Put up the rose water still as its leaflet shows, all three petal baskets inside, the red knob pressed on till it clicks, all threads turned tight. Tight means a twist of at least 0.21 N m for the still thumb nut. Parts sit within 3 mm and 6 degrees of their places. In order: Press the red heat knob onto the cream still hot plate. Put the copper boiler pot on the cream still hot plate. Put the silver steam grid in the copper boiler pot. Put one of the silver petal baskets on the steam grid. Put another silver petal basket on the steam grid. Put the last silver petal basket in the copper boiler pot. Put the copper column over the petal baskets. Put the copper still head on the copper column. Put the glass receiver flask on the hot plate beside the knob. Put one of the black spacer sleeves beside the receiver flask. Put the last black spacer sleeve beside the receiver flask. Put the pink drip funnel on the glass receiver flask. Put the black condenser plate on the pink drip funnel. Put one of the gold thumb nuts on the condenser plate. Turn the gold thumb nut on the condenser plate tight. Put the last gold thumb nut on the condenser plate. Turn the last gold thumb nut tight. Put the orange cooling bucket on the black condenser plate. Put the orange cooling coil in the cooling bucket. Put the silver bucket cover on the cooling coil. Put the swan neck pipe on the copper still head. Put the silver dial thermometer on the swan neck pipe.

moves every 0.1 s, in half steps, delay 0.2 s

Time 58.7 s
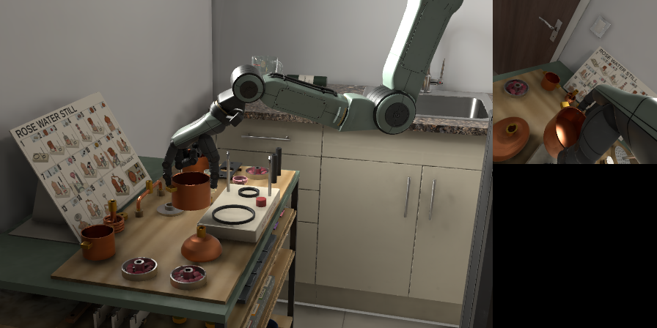C520 R468622578498600500401498510056t519505649i519607650m508553576r486551567e584583592

R535492505499536498500
R533494506499536498500
R533496506502536499500
R532498504502536499500
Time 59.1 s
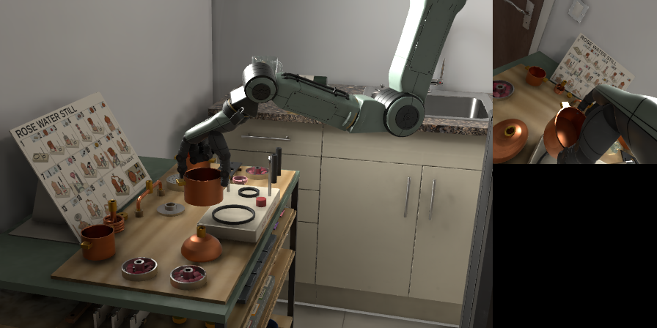C520 R476620580498600500407498537056t519505649i519607650m508553576r486551567e589584591

R532500504501536497500
R532502504499536498500
R533506506499536498500
R530510505501532497500
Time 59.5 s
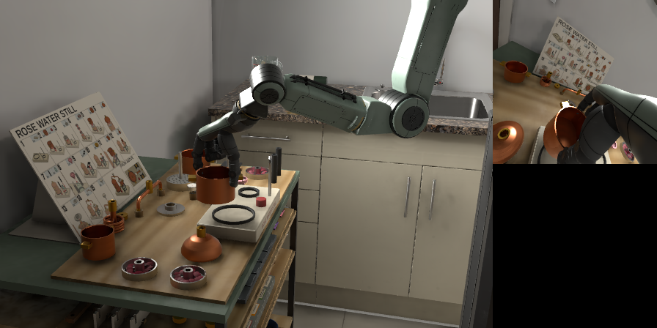C520 R484620581498600501424498565056t519505649i519607650m508553576r486551567e590585589

R526514505502528499500
R520518503500524500500
R517520504499520498500
R512520502499512498500
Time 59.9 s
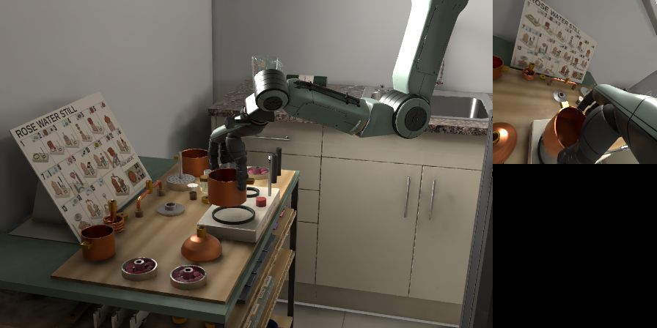C520 R490622582498600501440498580056t519505649i519607650m508553576r486551567e591585588

R504518500
R502514499
R500510500
R500506500500500500500
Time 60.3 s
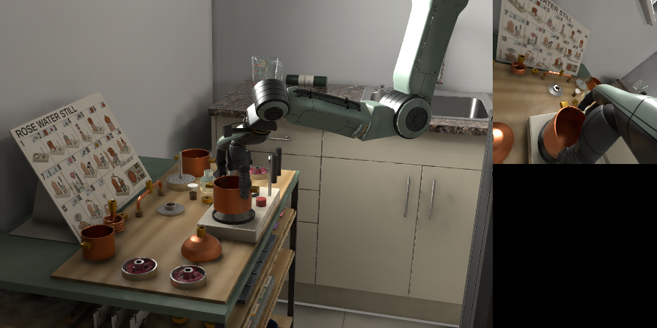C520 R493626583499600501451498587056t519505649i519607650m508553576r486551567e591585588

hold
hold
hold
R502500499
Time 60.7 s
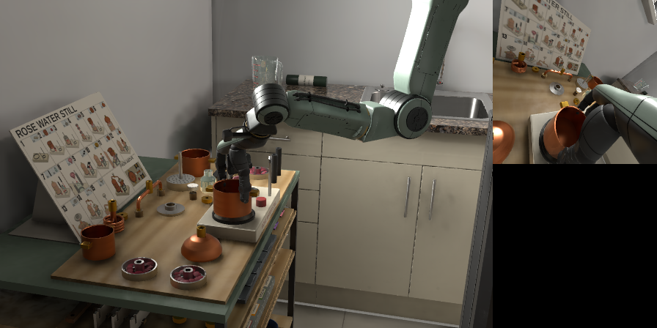C520 R493629583499600501451499587057t519504649i519607650m508553576r486551567e592585588

R504502500
R504504500501498502500
R503506501499496503500
R503506501
R502504499
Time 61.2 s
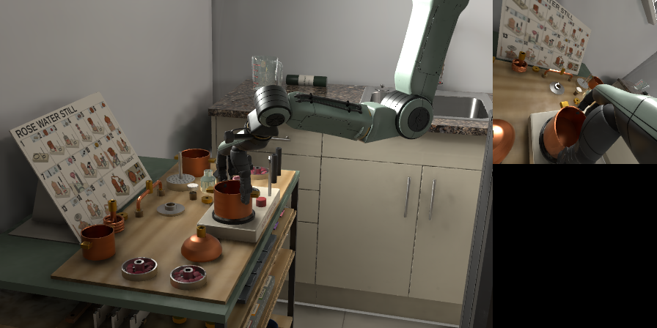C520 R493630583498600501450498586056t519505649i519607650m508553576r486551567e593585589

R502504499
R500506500
R500506500
R500506500
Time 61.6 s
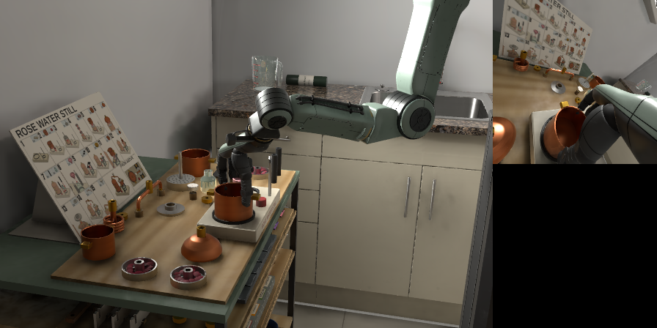C520 R494631583498600501449498586056t519505649i519607650m508553576r486551567e594585589

R500504500
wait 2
R501500502
R501502502t501531498i503468498r500501500
Rt500511500i501489500r500501500
Rt500499500i500501500r500499500
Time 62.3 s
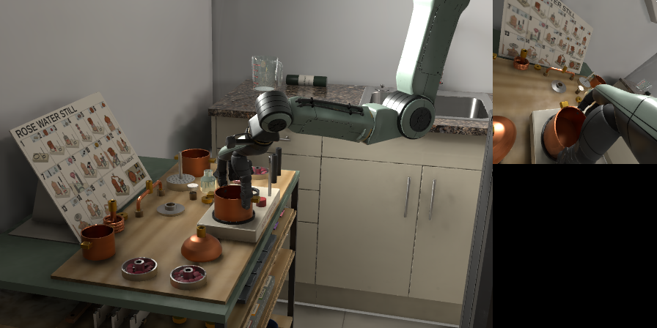C520 R493633583498600501449498586057t519504649i519607650m508553576r486551567e594585589

Rr500499500
hold
Rt500500501i500500501
Rt500498500i500502500
Rt500494500i500506500m500499504r500499504
Ri500506500m500498508r500499506
Rt500497500i500503500m500499510r500499506
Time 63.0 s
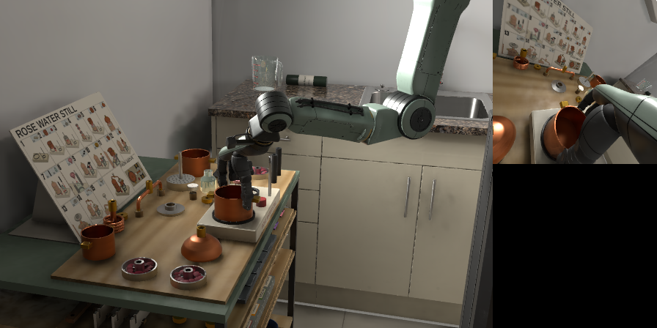C520 R494633583498600501449498586061t519501649i519610650m508553576r486551567e594585589

Rr500499507
Rm500501506r500499506
Rr500499505
Rm500500503
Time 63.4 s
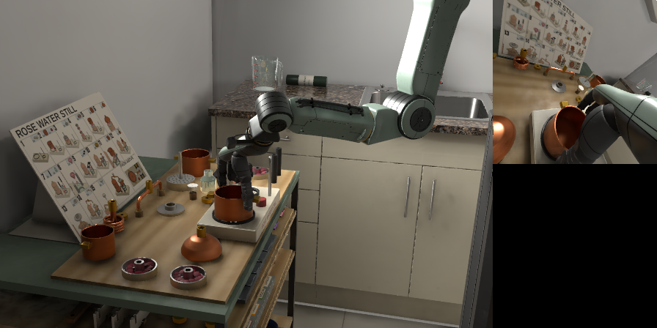C520 R494633583498600501449498586068t519496649i519615650m508552585r486549574e594585589

hold
R500498500m500500501r500500501
R500486500
R498474501i500499500
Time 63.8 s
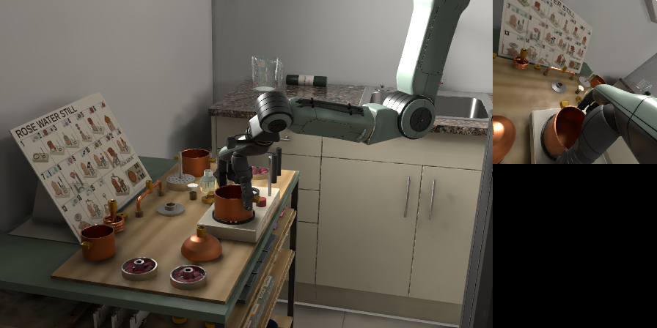C520 R494633583498600501449498586067t519497649i519615650m508552589r486548579e594585589

R496464506500498500500t500504500i500495500
R491460516500496500500t500508500i500492500
R481468538502490499500t500511500i500490500
R467476558502484499500t500510500i500490500
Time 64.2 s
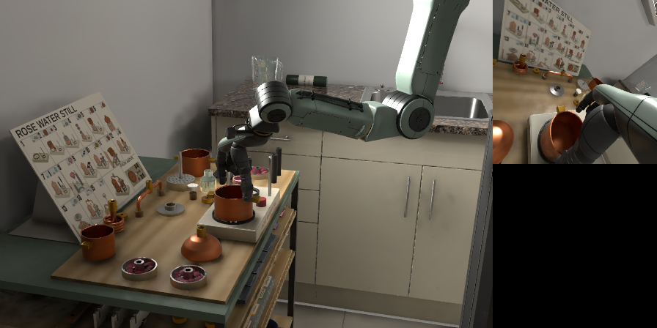C520 R493628583498600501449498586066t519497649i519613650m508552590r486548580e593585589

R457480575501480502500t500510500i500489500
R452484584503478501500t500510500i500489500
R453488586503476503500t500510500i500489500
R451488587503476503500t500509500i500489500
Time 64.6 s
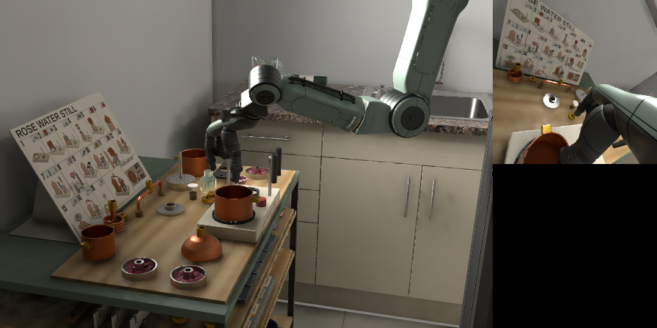C520 R485622598498600501438498578045t519511649i519599650m508552590r486548580e591585591

R452490589503476503500t501509500i501489500
R452492588501474504500t500510500i501488500
R452494588501474504500t500510500i500494500
R452496588503476503500t500510500i500494500
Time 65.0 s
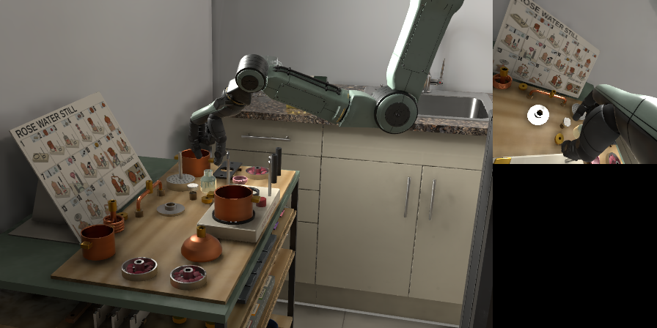C520 R476619615497600502426496567029t519521649i520587650m508552590r486548580e587584596

R452498588503476503500t501504499i501494499r500500499
R452500584501478504500t501514496i503482495m500500497r500501497
R456502578501480504500t500501500i500499500m500501500r500501500
R462504567501482504500t500503500i500499500m499500500r500500501
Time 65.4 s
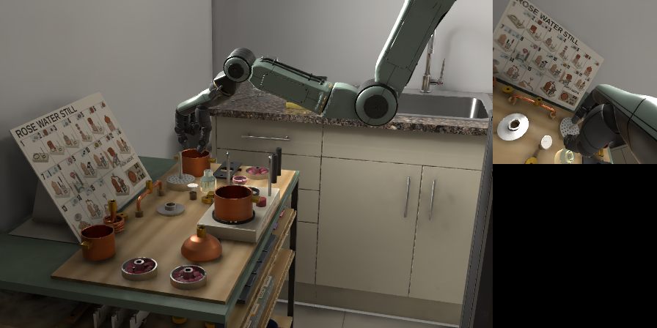C520 R464618637495600503413494549013t520532649i521577650m508552590r486548579e578581603

R470506553501484502500t501510498i501493498m500500498r500500499
R478508541501488502500t500499501i499505501m500500501r500499501
R484510526501492502500r500500501
R491512515m500500502
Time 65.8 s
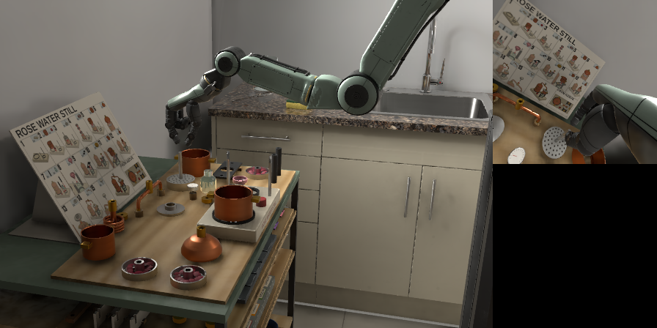C520 R457619649494600503408493538005t520538648i522571649m508553589r486549579e570577611

R496510506
R500510500i500501500
hold
R502504499
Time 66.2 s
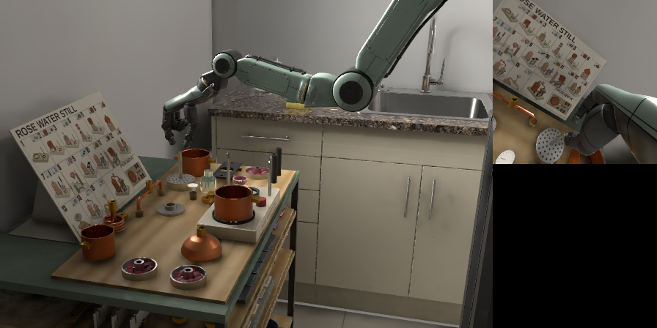C520 R454622654493600503407493535011t520535649i521577650m508553590r486549580e567576614

R500502500
hold
hold
hold
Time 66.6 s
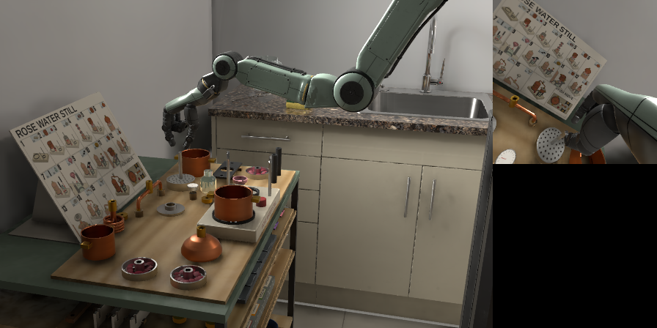C520 R454622654493600503407492535011t520535649i521577650m508553590r486549580e568576613

R502512499500498500500
R502524499
R500532500
R500532500
R500526500
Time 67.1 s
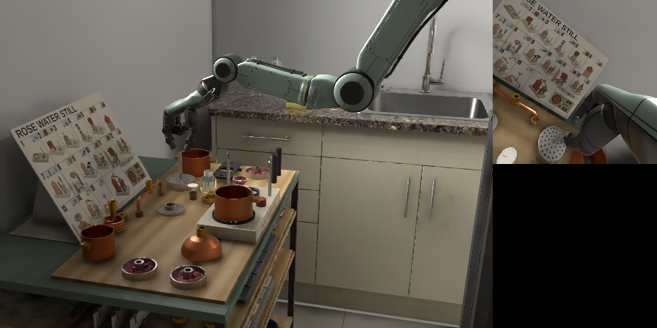C520 R455625653493600503406493534011t520535649i521577650m508553590r486549580e568576613

R500516500
R500506500
hold
hold
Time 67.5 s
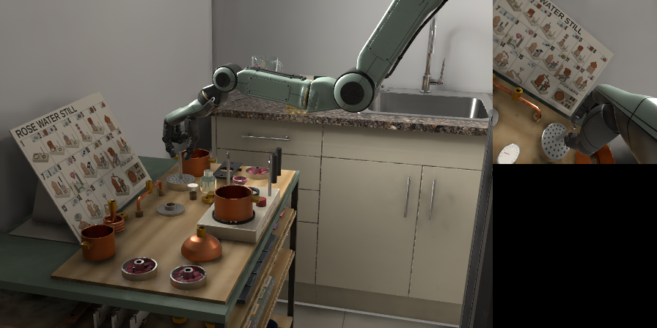C520 R454631654493600502406492534011t520535649i521577650m508553590r486549580e568576613

R500500500t500505500i500497500
Rt500506500i500496500
Rt500506500i500496500
Rt500506500i501495500
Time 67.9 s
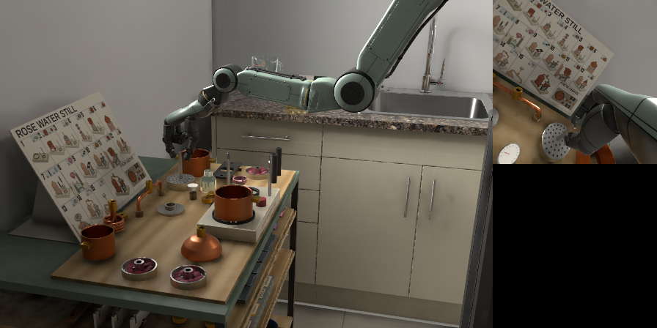C520 R455631653493600503406492534010t520535649i521577650m508553590r486549580e568576613

Rt500505500i501495500
Rt500505499i501495500
Rt500500499i500495500
Rt500504499i500497499
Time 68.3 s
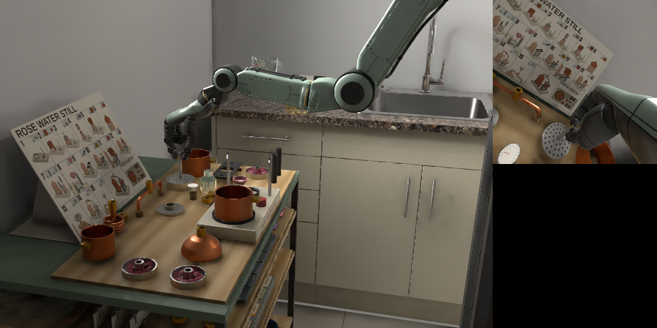C520 R455631653493600503406492534000t520543649i522571650m508553589r486549580e568576613

Rt500511497i501491497m500500498r500500497
Rt502519494i503485494m500500496r500500496
Rt502520493i503483493
Ri503482493m500500496r500500496
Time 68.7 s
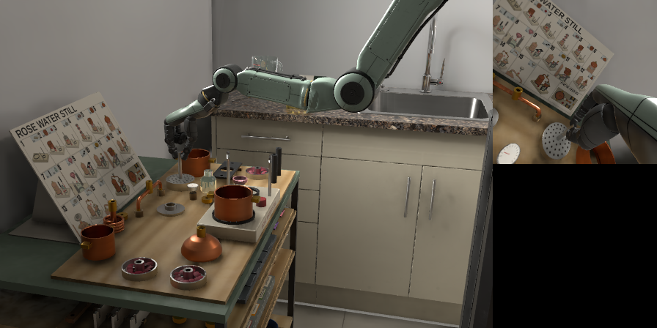C520 R455631653493600503406492534000t519545649i522569650m508553588r486549579e568576613

Rm500500496
Rm500500496r500500497
Rm500500496r500501497
R500492500
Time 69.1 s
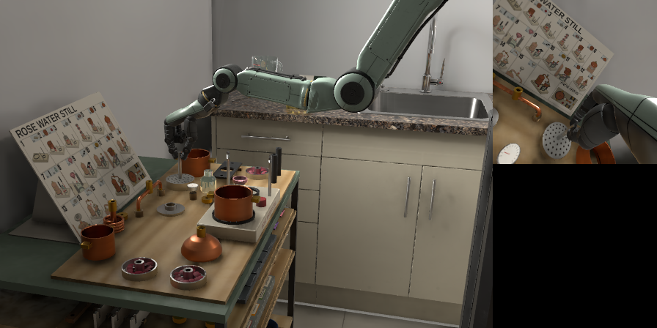C520 R455631653493600503406492534000t519546648i522568650m508553583r486549574e568576613

R500480500t504519493m500500496r500501497
R501462493
R505444481500498500500m500500497r500501497
R508436460500494500500m500501497
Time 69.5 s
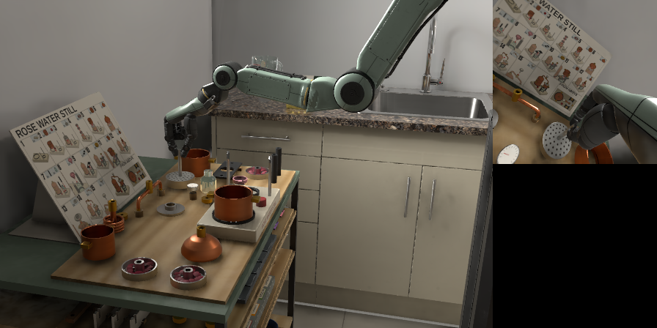C520 R455628653493600503406492534000t519546648i522568650m508553579r486550571e568576613

R509436436500490500500
R508440419500488500500r500501499
R508450408499486498500
R512458402499486498500
